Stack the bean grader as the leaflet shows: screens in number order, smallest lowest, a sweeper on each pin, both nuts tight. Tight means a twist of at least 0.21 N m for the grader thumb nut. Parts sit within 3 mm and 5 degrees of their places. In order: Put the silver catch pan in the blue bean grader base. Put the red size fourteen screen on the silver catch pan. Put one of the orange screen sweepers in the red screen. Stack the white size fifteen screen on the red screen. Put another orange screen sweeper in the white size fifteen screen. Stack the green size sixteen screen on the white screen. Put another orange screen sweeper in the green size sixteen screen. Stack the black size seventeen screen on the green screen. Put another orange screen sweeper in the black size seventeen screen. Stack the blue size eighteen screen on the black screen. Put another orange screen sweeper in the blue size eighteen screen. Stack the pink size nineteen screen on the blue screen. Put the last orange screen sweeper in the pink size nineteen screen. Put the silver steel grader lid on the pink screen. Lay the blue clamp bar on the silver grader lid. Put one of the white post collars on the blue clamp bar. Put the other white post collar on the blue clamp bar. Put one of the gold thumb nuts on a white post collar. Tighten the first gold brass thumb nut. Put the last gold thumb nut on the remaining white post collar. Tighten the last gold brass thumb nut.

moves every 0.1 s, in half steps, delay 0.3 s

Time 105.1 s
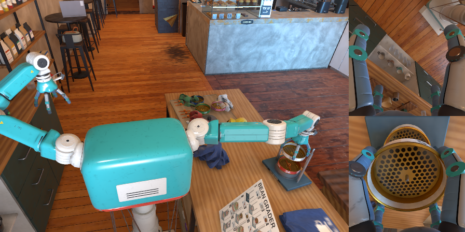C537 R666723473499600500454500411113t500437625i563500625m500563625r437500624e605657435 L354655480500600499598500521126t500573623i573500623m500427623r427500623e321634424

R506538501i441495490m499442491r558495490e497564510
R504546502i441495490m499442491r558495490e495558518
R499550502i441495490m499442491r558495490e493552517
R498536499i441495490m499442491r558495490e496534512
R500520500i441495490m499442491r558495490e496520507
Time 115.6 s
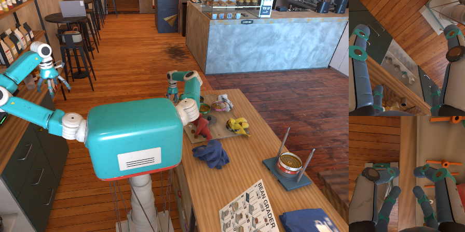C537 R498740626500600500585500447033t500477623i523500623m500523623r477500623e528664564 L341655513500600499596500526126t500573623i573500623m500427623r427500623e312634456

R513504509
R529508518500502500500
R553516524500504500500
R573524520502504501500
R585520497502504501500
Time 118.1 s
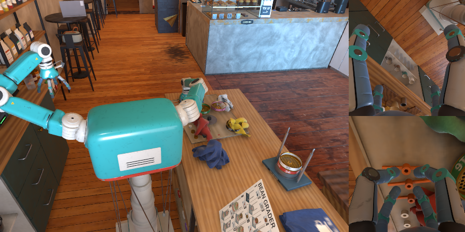C537 R523757628500600500580500441033t500477623i523500623m500523623r477500623e537674562 L341655513500600499596500526126t500573623i573500623m500427623r427500623e312634456

R501502498
hold
hold
Rt500505500i496500500m500495500r504500500
Rt500511500i490500500m500494500r511500500
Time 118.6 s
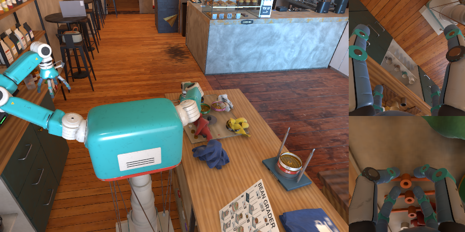C537 R523763629500600500580500440033t500477623i523500623m500523623r477500623e531682562 L341655513500600499596500526126t500573623i573500623m500427623r427500623e312634456

Rt500505500i495500500m500494500r510500500
Rt500506500i494500500m500494500r505500500
Rt500501499i498500499m500498499
Rt500508496i488500495m500489495r510500495
R501494498t500502500i497500500m500497500r502500500
R501478498t500506498i491500496m500491496r509500496
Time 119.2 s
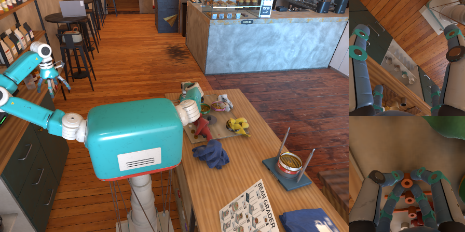C537 R523763629500600500580500440019t500484623i516500623m500517624r485500623e531682562 L341655513500600499596500526126t500573623i573500623m500427623r427500623e312634456

R496458498t500513493i480500488m500480488r519500488
R483442498501502498500t500517489i475500483m500474483r525500483
R464434499500508500500t500513492i479500487m500479487r520500487
R442450499500518500500t500512493i481500488m500481489r518500489
R426470499500530500500i482500489m500482489
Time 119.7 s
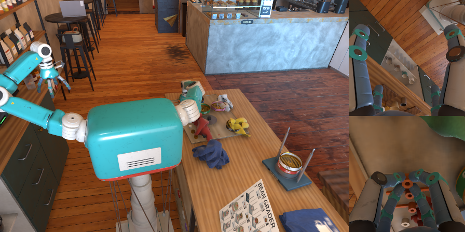C537 R523759629500600500580500440012t500488622i513500623m500514623r488500622e534679562 L341655513500600499596500526126t500573623i573500623m500427623r427500623e312634456

R416480496500534500500r518500490
R415480494500536500500t500511493r517500490
R415478485500534500500
R417476472500534500500e469470504
R423472457500532500500t500512493i481500488m500481489r518500489
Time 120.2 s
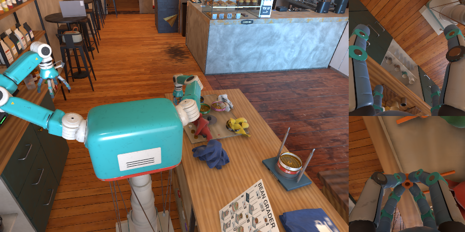C537 R506748629500600500566500425011t500489622i512500622m500513622r488500622e528671564 L341655513500600499596500526126t500573623i573500623m500427623r427500623e312634456

R431468447500528500500t500513492i480500487m500480488r520500488
R450474453500522500500
R469482465500516500500
R485490481500510500500t500514492i479500487m500479487r520500487
Ri479500486r521500487
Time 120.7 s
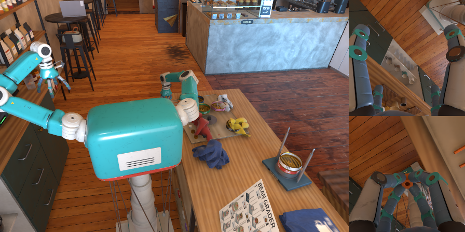C537 R484742621500600500540500409011t500489622i512500622m500513622r488500622e522662565 L341655513500600499596500526126t500573623i573500623m500427623r427500623e312634456

hold
hold
R501498498 B496500499
B485500497
Rt500513492i480500487r520500488 B471500493
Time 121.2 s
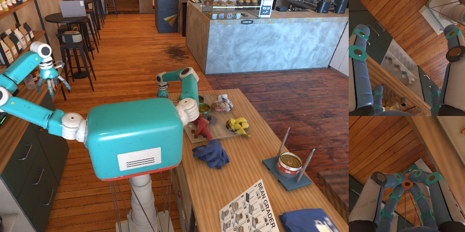C537 R479740616500600500533500406010t500489622i512500622m500513622r488500622e522658564 L341655513500600499596500526126t500573623i573500623m500427623r427500623e312634456

B458500492
B450499490
B446499487
B447500484
B453499484
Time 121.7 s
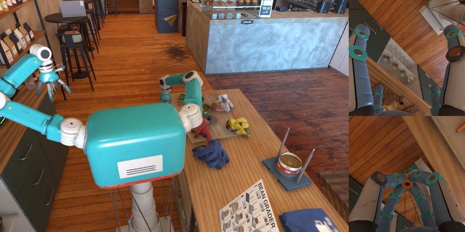C537 R486740601500600500531500405010t500489622i512500622m500513622r488500622e527658551 L346655501500600499597500524126t500573623i573500623m500427623r427500623e315634446

B464499488
B479498489
hold
hold
hold
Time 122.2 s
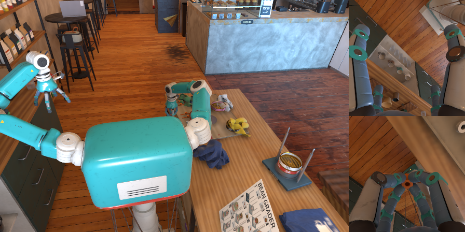C537 R497739576500600501528501404010t500489622i512500622m500513622r488500622e536658524 L353654480500600500598500521126t500573623i573500623m500427623r427500623e321634426

hold
hold
hold
hold
hold
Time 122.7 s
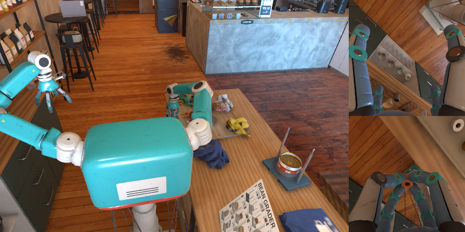C537 R499740575500600500527500404010t500489622i512500622m500513622r488500622e538658521 L354655481500600499598500520126t500573623i573500623m500427623r427500623e322634426

hold
hold
R512486486500504500500 B500500500
R526472473500506500500
R544454455500510500500
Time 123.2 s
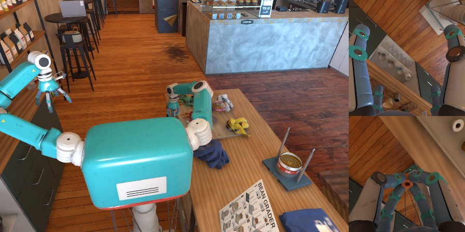C537 R499740575500600500527500404010t500489622i512500622m500513622r488500622e538658521 L354655482500600499598500520126t500573623i573500623m500427623r427500623e321634427

R556440441500514500500
R561434435500516500500
R561434435500516500500
R561434435500516500500
R562436433498516499500
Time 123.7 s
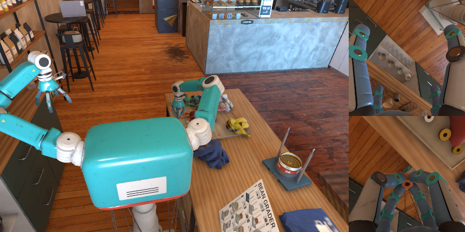C537 R509729565500600501518501402010t500489622i512500622m500513622r488500622e551648516 L354655482500600499598500520126t500573623i573500623m500427623r427500623e321634427

R564436434497516501500
R568440436497514501500
R575448440500514500500
R584458445500514500500e570494419
R592472449498518499500e565506419
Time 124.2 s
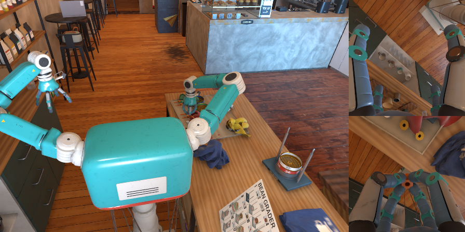C537 R526712547499600501502501400010t500489622i512500622m500513622r488500622e573635500 L354655482500600499598500520126t500573623i573500623m500427623r427500623e321634427

R597482454498520499500e561518419
R601486459498518499500
R600486460500516500500
R600486460500516500500
R598488459498516499500
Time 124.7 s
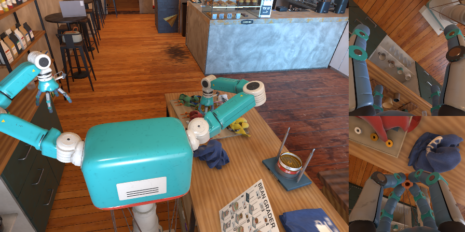C537 R551704533500600501486501401010t500489622i512500622m500513622r488500622e592635478 L354655482500600499598500520126t500573623i573500623m500427623r427500623e321634427

R598488459498516499500
R600488460500516500500
R600488460500516500500e515534433
R601488459498516499500e510534442
R600488460499516497500e507530449
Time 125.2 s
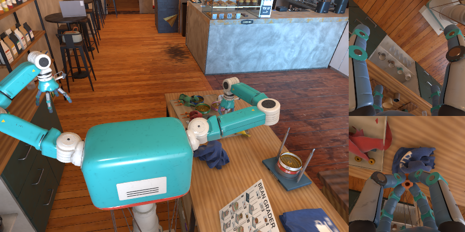C537 R578701521499600500471500404010t500489622i512500622m500513622r488500622e603645455 L354655482500600499598500520126t500573623i573500623m500427623r427500623e321634427

R600488460501516498500e503524456
R600488460500516500500e501518464
R598488459500516500500e500512470
R600488460500516500500e498498474
R600488460498516499500e497488485
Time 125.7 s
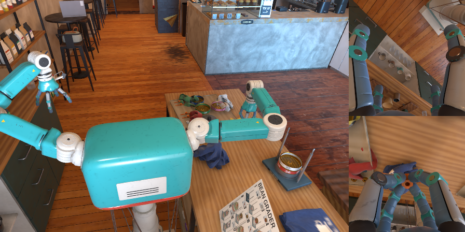C537 R606698510500600501456500410010t500489622i512500622m500513622r488500622e605653439 L354655482500600499598500520126t500573623i573500623m500427623r427500623e321634427

R595488462498520499500
R590488462500522500500
R591488453501520498500
R589488443501514498500
R581488432500512500500
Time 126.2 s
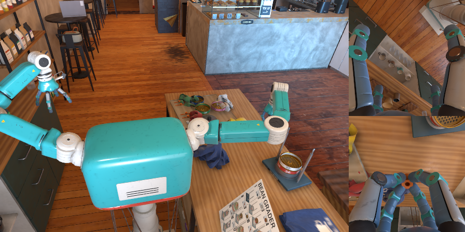C537 R633695499499600500441500419010t500489622i512500622m500513622r488500622e605653434 L354655482500600499598500520126t500573623i573500623m500427623r427500623e321634427

R576490425498512499500
R571498422499512497500
R563514427501514498500r519500489
R546550452500510500500
R526586485
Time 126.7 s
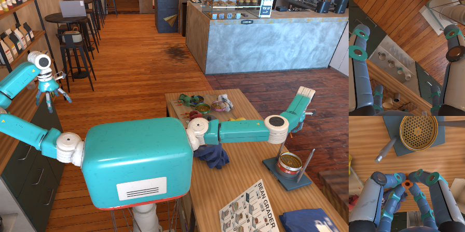C537 R656693481499600500431500428010t500489622i512500622m500513622r488500622e604651433 L354655482500600499598500520126t500573623i573500623m500427623r427500623e322634427

R515602501
R511604506e505538512
R511602506e506550519
R512596504e503552524 Le500500500
R510574503e499548522
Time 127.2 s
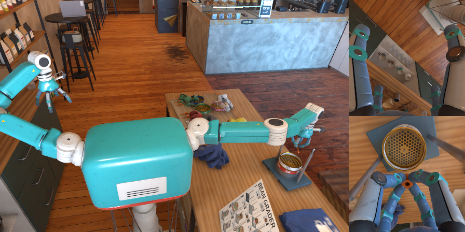C537 R665713473499600500427500432010t500489622i512500622m500513622r488500622e605655433 L354655482500600499598500520126t500573623i573500623m500427623r427500623e321634427

R506548501e497548514
R503524499e495532504
hold
hold
hold
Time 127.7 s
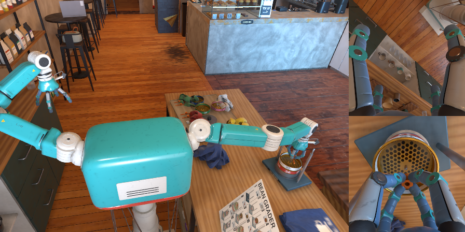C537 R667734474499600500427500432010t500489622i512500622m500513622r488500622e605668439 L354655482500600499598500520126t500573623i573500623m500427623r427500623e321634426

R501512503
R502526505
R500528504501502498500
R500524500
R499516497500500500500
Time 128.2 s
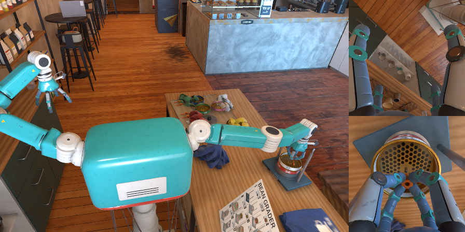C537 R668736474500600500427500432010t500489622i512500622m500513622r488500622e605671440 L354655482500600499598500520126t500573623i573500623m500427623r427500623e322634427

R500512500
R500512500
R500512500
R500510500
R500508500
